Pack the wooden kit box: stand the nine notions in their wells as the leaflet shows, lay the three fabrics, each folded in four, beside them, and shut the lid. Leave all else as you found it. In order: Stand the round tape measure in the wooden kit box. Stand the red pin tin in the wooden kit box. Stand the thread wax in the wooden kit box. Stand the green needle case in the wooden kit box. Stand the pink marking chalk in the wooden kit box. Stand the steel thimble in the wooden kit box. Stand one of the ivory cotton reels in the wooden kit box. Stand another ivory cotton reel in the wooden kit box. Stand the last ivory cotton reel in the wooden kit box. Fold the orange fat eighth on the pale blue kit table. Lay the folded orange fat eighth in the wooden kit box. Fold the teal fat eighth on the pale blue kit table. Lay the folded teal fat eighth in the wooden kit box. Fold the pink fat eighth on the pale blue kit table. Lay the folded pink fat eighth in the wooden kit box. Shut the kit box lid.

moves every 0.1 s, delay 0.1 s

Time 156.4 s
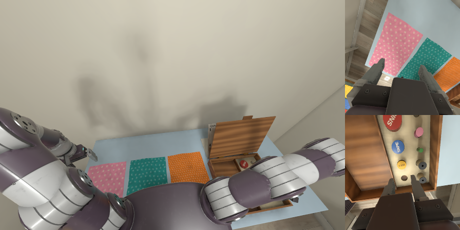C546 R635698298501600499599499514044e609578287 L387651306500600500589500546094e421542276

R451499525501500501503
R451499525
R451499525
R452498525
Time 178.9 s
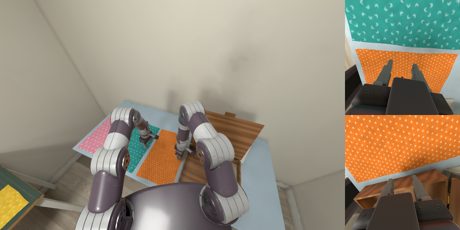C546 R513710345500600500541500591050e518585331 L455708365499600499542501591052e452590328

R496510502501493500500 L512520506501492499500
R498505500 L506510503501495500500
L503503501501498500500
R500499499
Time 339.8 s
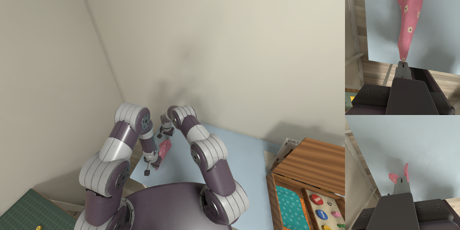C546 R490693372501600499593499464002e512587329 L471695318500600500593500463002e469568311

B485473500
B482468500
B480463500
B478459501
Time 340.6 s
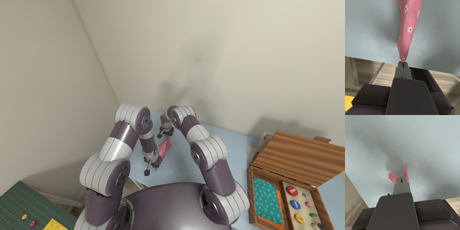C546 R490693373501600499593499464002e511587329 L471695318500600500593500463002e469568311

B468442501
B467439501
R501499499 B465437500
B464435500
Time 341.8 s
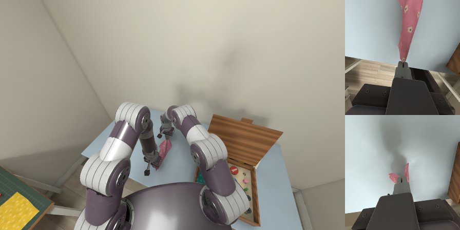C546 R489693373500600499593499464002e507587331 L470694318499600500593501463002e465568313

B465437500
B466439500
B469443500
B471447501
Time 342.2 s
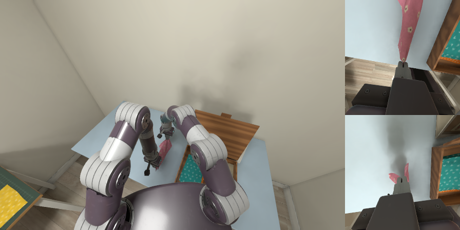C546 R489693373500600500593500464002e507587331 L470694319499600500593501463002e465568313

B472449501
B474453500
B476457500
B478461500
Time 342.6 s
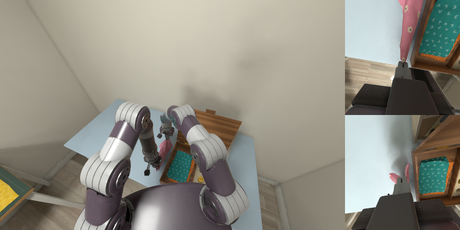C546 R489693373500600499593499464002e508587330 L470695318499600500593501463002e466568312

B481466500
B484471500
B486475500
B489480501
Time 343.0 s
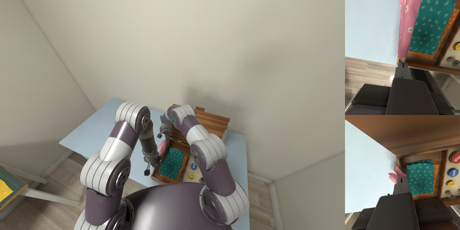C546 R489693373500600499593499464002e509587330 L470695319499600500593501463002e467568312

B493486500
B495491500
hold
hold
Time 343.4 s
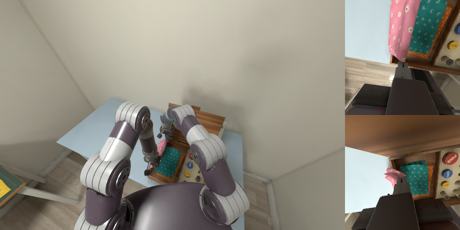C546 R489693373500600499593499464002e510587330 L470694319499600500593501463002e468568312

hold
hold
hold
hold
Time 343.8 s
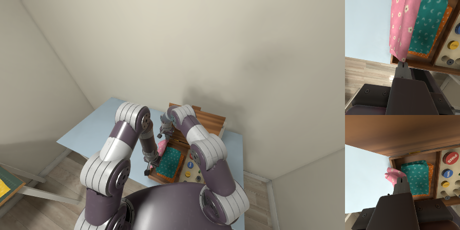C546 R489693373501600499593499464002e511587329 L470695318500600500593500463002e469568311

R503505498 L502505497
R504512496 L504512496
R506519495 L506519495
R508524494501501501500 L508524495
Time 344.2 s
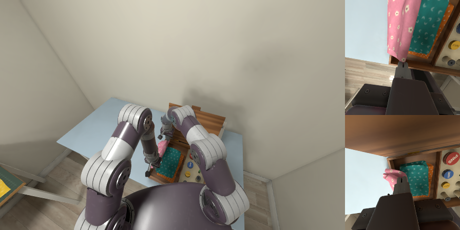C546 R491698372501600499593499464002e511590330 L472699317499600500593501463002e471572313

R510526492 L510525494
R512525492 L512525492
R513523492 L513524491
R515523490 L514524491
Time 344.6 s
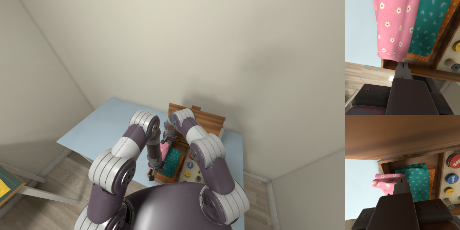C546 R496710369500600500593500463002e512596332 L477711314499600500593501463002e477583314

R516521490 L516522491
R518521489 L518520490
R520518490 L520517490
R521515490 L521515490500500499500
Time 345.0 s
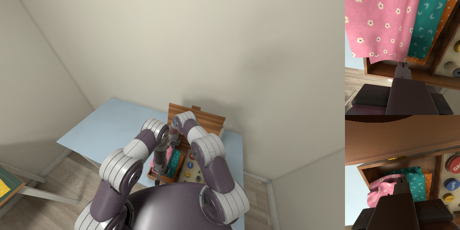C546 R504719365500600500593500463002e515601333 L485720311499600500593501463002e485592313

R521512490 L520512490
R519509490 L518510491
R516506492 L516507492
R514505493 L515505494
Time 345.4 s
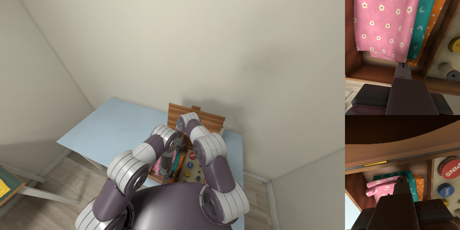C546 R511723362500600500593500463002e520602334 L492724308499600500593501463002e493597309

R512504494 L511504495
R509503495 L508503496
L504501497
hold
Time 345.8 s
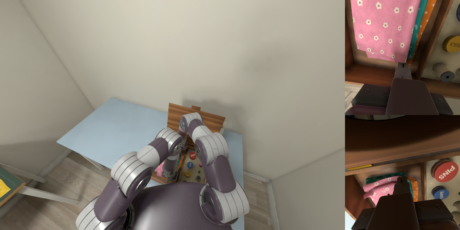C546 R514724360500600500593500463002e522603335 L495725306499600500593501463002e496598307

R500499499
hold
L500499499
hold
R499499499500500500515 L500499499500500500515
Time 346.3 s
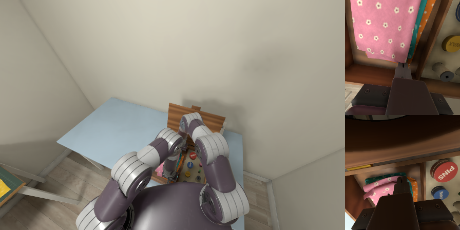C546 R515724360500600500593500463002e522603335 L495725306500600500593500463002e496598307

hold
hold
R500499499
R501499499 L501499499
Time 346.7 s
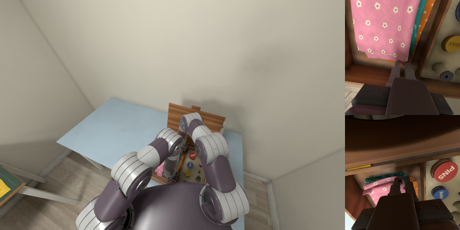C546 R515724360500600500593500463017e522603335 L495725306500600500593500463017e496598307

R504499498 L504499498
R507497496 L507498496
R510495494 L510495495
R508487494 L509486495
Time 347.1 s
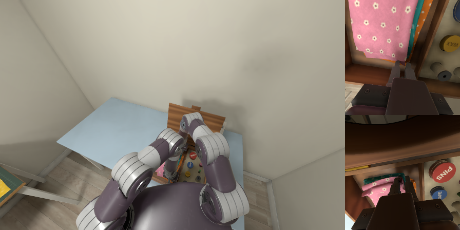C546 R517724359500600500593500463017e524602335 L498724305500600500593500463017e498597305

R504475496 L505473498
R499466497 L498465500
R496463496 L493463503
R495466495500500500506 L484467508500501500506
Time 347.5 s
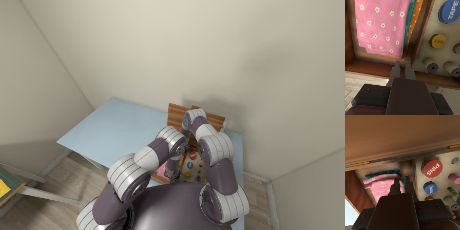C546 R518711358500600501593501463017e525590332 L498712306500600500593500463017e496585303

R495471495 L472472515
R494476496499500500504 L462477519500500500506
R492478496 L456480522
R492479495499500499505 L456482522500500500505
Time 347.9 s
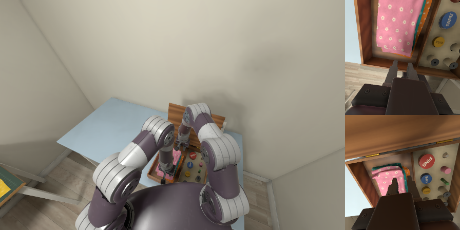C546 R516702357499600500593501463027e524581328 L487702312501600500593500463027e481575308

R492478495 L456481522
R493479495500500500504 L458482520500500501504
R494481495 L461483520
R495484495 L467485519
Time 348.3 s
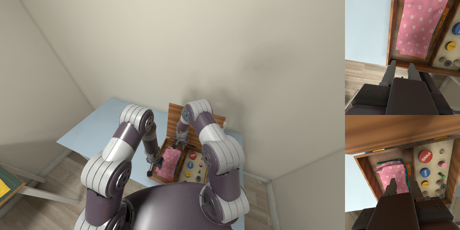C546 R513692355500600501593500463036e523574324 L468695321500600501593500463036e466568312

R496488496 L474488516
R497491498 L483492510
L492495504
R500498498500500500503 L498498500500500500503
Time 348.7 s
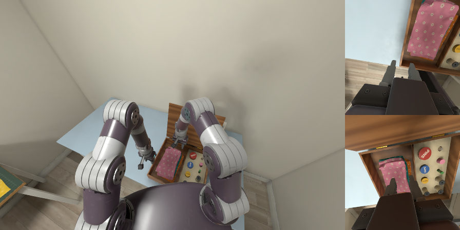C546 R512689354500600500593500463036e523571322 L461692326500600500593500463036e459566313

Le502500509
R501500499 Le502500510
Le502500510
Le502500509
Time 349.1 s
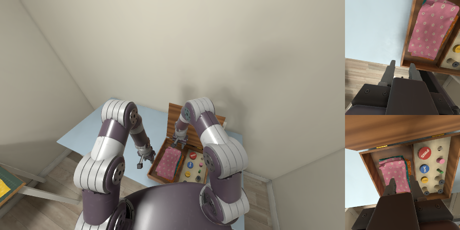C546 R512689354500600500593500463039e523571322 L461691326500600500593500463039e458566313

Le502500509
Le502500509
Le502500509
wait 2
R501493500501496499500
R503485501501492499500
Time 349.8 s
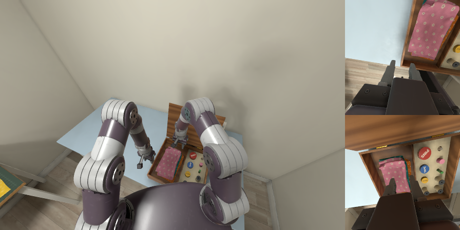C546 R512687354501600501594500466039e523570321 L461692326500600500593500463039e458566313

R505478502502487498500
R506474503502485498500
R507471504502483497500
R507470504503483497500
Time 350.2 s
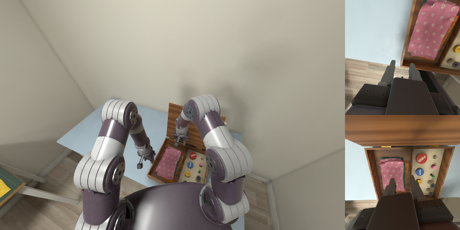C546 R514678355503600504599498485039e525563317 L461691326500600500593500463039e458566313

R506471504503483497500
R506471504502483497500
R507472504502483497500
R507472505502483498500
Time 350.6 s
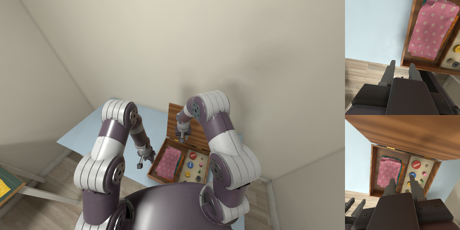C546 R518665358505599510599494512039e528556310 L461691326500600500593500463039e458566313

R507472506503483498500
R507473507503483497500
R507473507502483496500
R507472508502483496500
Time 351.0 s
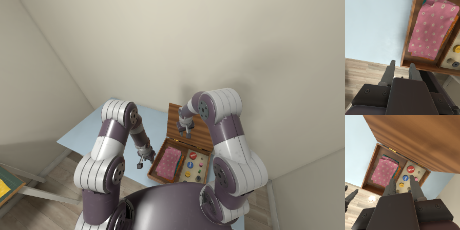C546 R521653361506599515593489536039e531550305 L461691326500600500593500463039e458566313

R508471509502484496500
R509471510502484495500
R509472511502484495500
R509473512502483495500
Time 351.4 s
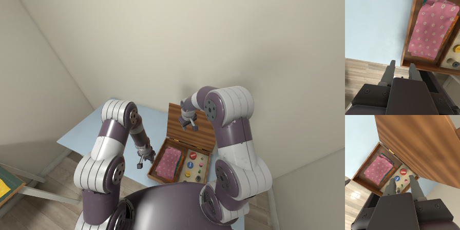C546 R524642365509598520580482556039e533546300 L461691326500600500593500463039e458566313

R509473513502483495500
R509474513502484495500
R509476514502484495500
R509477515502484495500
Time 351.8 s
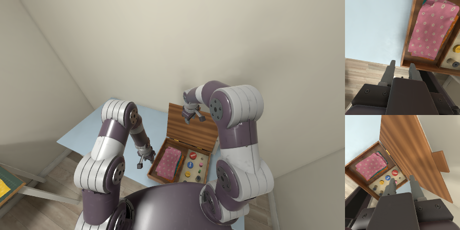C546 R528631371510596524563475574039e535543298 L461691326500600500593500463039e458566313

R509480518502485495500
R511482521502487495504
R512485525502489496500
R513487527502490496504
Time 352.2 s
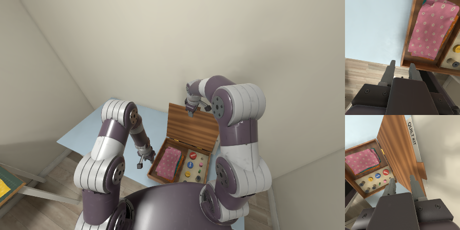C546 R533624381511595529547470583044e536544301 L461691326500600500593500463039e458566313

R512491526501491496500
R511493523501492496500
R509495519502494497500
R507496514502496498500
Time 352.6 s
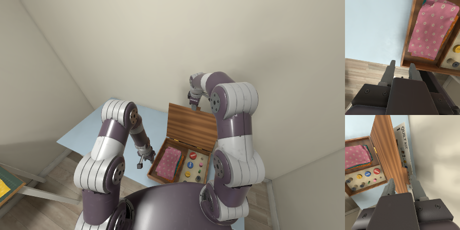C546 R537622390513594531536467587044e537547307 L461692326500600500593500463039e458566313

R504497507501498499500
R501498502
hold
hold
hold
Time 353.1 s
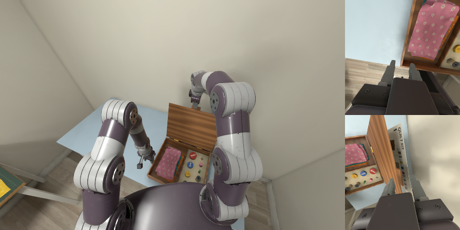C546 R538622392513594531535466587044e537547308 L461691326500600500593500463039e458566313

hold
R500504499
R501510500
R502516501501499500500
R503518501501499500495
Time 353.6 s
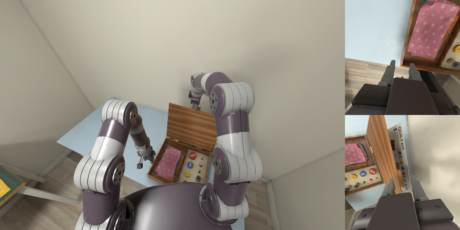C546 R538627393513594532534466587041e538549310 L461691326500600500593500463039e458566313

R502518500
R500516498
R499512498
R499507498
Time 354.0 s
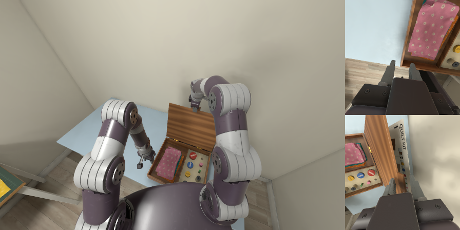C546 R539633393513594532534465587039e538551311 L461691326500600500593500463039e458566313

R499503498
R500501498
hold
hold
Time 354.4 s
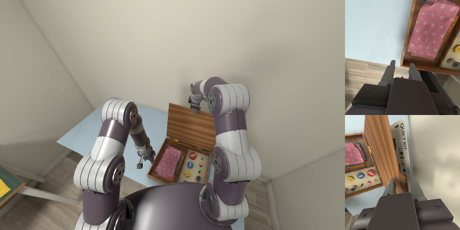C546 R539634393513594532534465587039e538551312 L461691326500600500593500463039e458566313

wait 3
B499501500
hold
B498501500
B497501500
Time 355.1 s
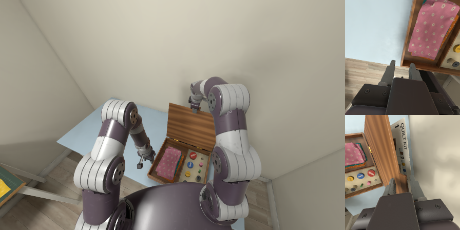C546 R539634393513594532534465587039e538551312 L461691326500600500593500463039e458566313

B497501500
B497501500
B497502500
B497502500
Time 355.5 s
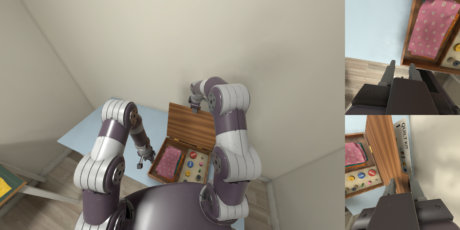C546 R539634393513594532534465587039e537551312 L460691326500600500593500463039e458566313

L499500499 B497502500
B496502500
B495503500
B495503500
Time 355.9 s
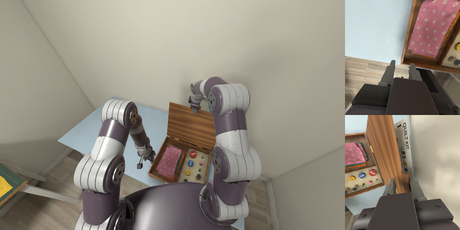C546 R539634393513594532534465587040e537551311 L460692326500600500593500463039e458566313

B495503500
R499500498500500500497 B496502500
B495503500
B495503500
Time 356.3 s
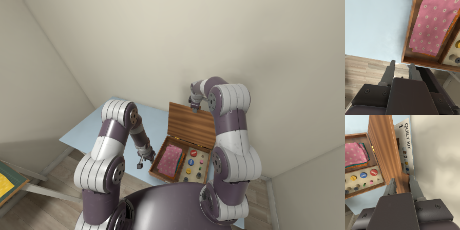C546 R539633393513594533534465587037e537551312 L460692326500600500593500463039e458566313

R499502498499500500500 B495503500
R499502497 B495502500
B495503500
B495503500
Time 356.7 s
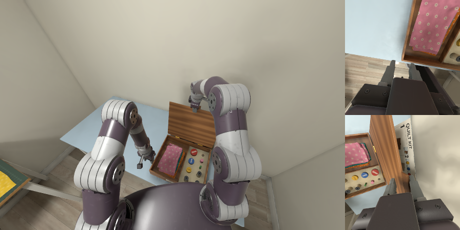C546 R539633393512594533535465587038e538551312 L460692326500600500593500463039e458566313

B495503500
B496502500
B496502500
B496503500
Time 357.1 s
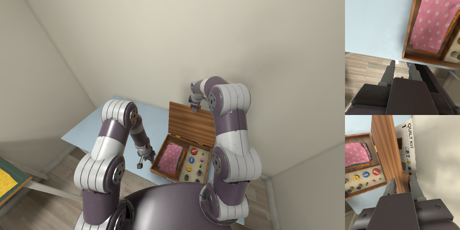C546 R539632393513593533535464587038e538550312 L460692326500600500593500463039e458566314

B496503500
B496502500
B496502500
B497502500
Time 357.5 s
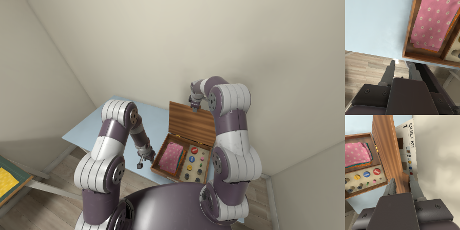C546 R539632393513593534535464587038e538550312 L460692326500600500593500463039e458566314

B497502500
B497501500
B498501500
B498501500
